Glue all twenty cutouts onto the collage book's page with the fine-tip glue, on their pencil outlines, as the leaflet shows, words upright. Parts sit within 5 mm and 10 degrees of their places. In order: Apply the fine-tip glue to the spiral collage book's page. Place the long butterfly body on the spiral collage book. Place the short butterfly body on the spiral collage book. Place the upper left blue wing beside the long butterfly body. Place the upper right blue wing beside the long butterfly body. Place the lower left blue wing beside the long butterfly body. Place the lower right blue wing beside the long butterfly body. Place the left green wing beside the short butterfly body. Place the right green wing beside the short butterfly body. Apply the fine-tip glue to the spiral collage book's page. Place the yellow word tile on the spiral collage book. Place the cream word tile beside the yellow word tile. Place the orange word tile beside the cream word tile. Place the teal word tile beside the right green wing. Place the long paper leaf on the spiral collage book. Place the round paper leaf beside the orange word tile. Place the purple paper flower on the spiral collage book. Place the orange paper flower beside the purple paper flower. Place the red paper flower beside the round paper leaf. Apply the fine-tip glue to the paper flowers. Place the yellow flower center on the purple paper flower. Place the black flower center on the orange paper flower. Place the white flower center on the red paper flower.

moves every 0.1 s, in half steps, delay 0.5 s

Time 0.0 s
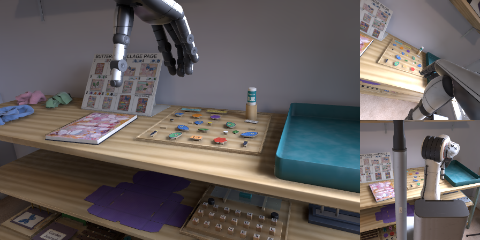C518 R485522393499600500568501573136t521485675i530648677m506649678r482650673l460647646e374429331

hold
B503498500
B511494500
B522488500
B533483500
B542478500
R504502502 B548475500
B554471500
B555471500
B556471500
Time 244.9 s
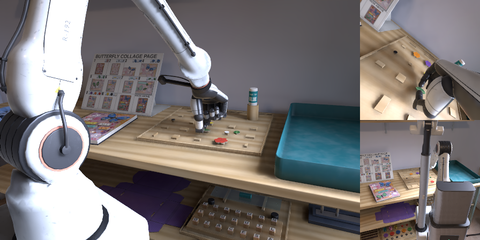C518 R520587474500600500539500592002t525549655i526582657m509562598r486557588l470556579e462459378

R443468497500494500500m500501497r499502498l500501498
R418472497500492500500
R403478496499490502500m500502498r500502498l500501499
R392484494499488502500
R390488498499488502500
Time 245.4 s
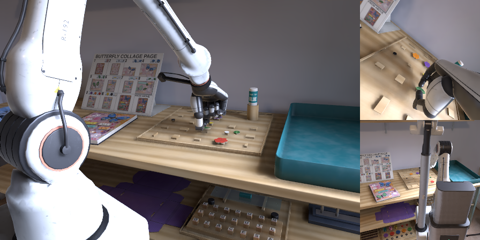C518 R520584475500600500539500592001t525549655i526582658m509561593r486558582l470558575e460458376

R387492499499486502500
R388494497499486502500
R386496496501488503500
R385496495500488504500
R386498498500488504500
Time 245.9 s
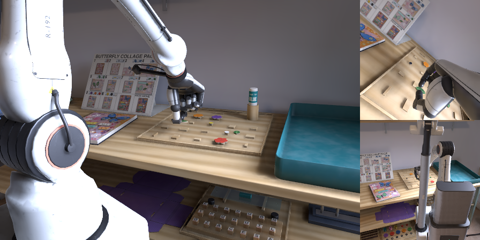C518 R498578474501600500532499595002t525549655i526582658m509564589r486560580l469559572e450455366

R387498499500488504500
R386502496498488504500
R384504497499488502500
R384506497501488503500
R388510497500488504500
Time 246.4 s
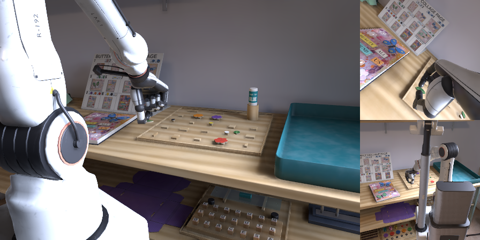C518 R467576473501600500521499598003t525549655i526582658m509564589r486560579l469560572e444454356

R389514495500488504500
R391518496500488504500
R413522497498490504500
R436526497498492504500
R462524498
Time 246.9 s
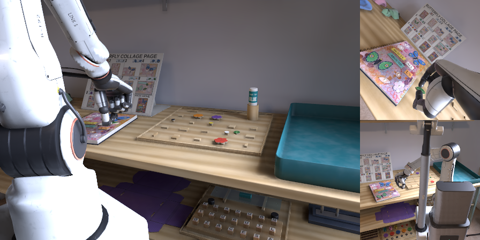C518 R437577473501600501510499600003t525549655i526582658m509564589r486560579l469560572e444454354

R486518497
R498510499
hold
hold
hold
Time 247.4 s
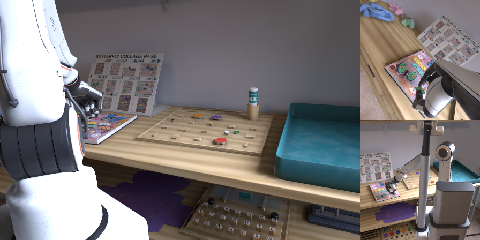C518 R412582472501600500501500600003t525549655i526582658m509564589r486560579l469560572e442454361

hold
hold
R503498499
R504498500
hold
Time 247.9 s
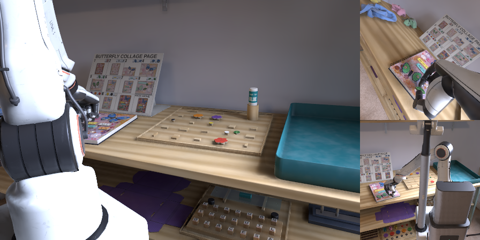C518 R409585472500600500500500600003t525549655i526582658m509564589r486560579l469560572e441455363

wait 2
R501502498
R502506496
R503508495501498498500
R502508496
R501506498
R501504498
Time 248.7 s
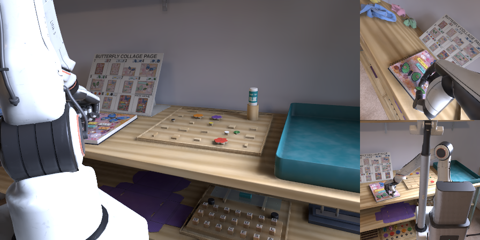C518 R410584472500600500500500600003t525549655i526582658m509564589r486560579l469560572e441455363

R501504498
R501498498
hold
hold
hold
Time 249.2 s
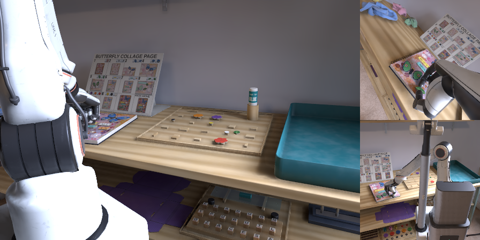C518 R410587472500600500499500600003t525549655i526582658m509564589r486560579l469560572e440455364

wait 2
Rt500502499i500497498
Rt500501500i500499500
Rt500499500i500501500
Rt500498500i500502500
Rt500497500i500503500
Rt500499500i500503500m500499506r500500504l501498504
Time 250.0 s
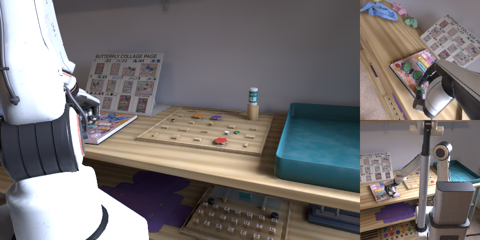C518 R410587472500600500499500600003t525549655i526582658m509564589r486560579l469560572e440455364

Rt500501500m500499508r500498505l500498504
Ri500501499m500499508r500496506l501497508
Rm500500509r500498508
Rm500500508l500500504
Rm500498505r500501505l500500502
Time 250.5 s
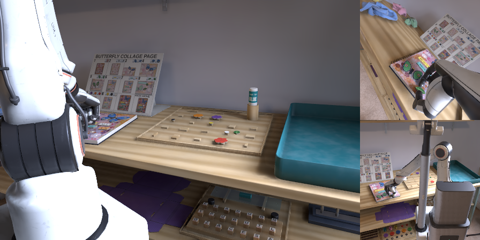C518 R410587472500600500499500600005t525547655i526584657m509564589r486560579l469560572e440455364

Ri499499500m500500503r500500503l500500502
Rm500500502r500500503l501499503
R504492500500502500500l501500502
R510478498500504500500l501500502
R526468498502510501500t500495500i500504500
